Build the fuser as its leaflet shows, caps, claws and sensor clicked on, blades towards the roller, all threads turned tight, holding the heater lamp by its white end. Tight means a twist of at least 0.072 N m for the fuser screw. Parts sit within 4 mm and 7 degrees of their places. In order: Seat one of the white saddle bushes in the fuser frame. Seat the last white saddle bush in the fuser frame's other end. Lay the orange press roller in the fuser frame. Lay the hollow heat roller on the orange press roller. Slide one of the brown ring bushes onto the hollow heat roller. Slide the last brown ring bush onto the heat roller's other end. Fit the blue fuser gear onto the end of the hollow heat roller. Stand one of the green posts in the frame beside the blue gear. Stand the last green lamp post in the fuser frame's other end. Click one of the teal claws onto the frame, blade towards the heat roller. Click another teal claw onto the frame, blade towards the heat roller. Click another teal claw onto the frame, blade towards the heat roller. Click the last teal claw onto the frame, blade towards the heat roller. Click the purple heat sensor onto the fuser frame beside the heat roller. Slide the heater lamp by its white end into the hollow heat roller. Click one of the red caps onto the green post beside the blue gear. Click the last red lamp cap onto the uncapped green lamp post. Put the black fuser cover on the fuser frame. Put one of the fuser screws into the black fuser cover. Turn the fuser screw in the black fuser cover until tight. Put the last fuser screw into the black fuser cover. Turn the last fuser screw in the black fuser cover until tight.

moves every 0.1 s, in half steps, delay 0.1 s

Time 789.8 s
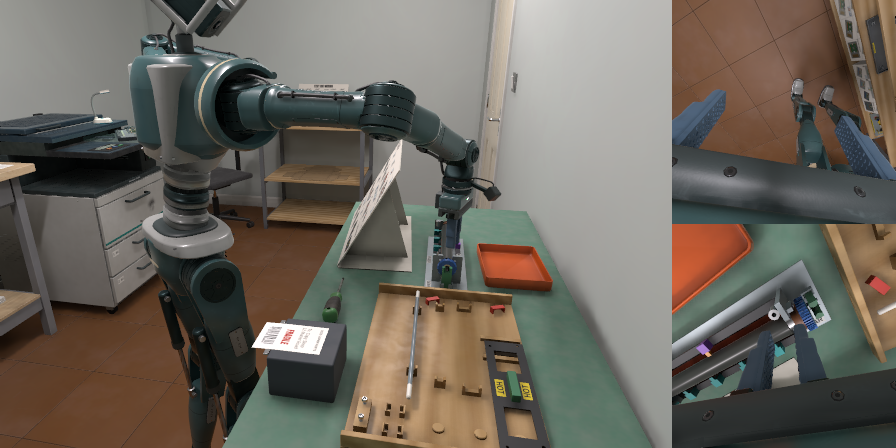C520 R566606498500600499445500416021e521523450 L428567647500600500563500422110e354498646

R455508380498540500500
R455510382498540500500
R455510382500540500500
R455508380500540500500e404528433
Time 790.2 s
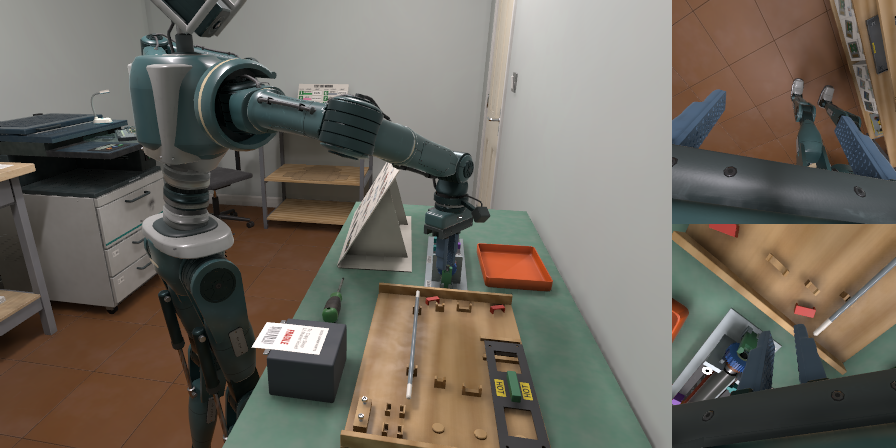C520 R557608473500600499423500436021e505526430 L428567647500600500563500422110e354498646

R455508378500538502500
R455510382500538502500
R455510380498540500500
R455508382498540500500e416514473
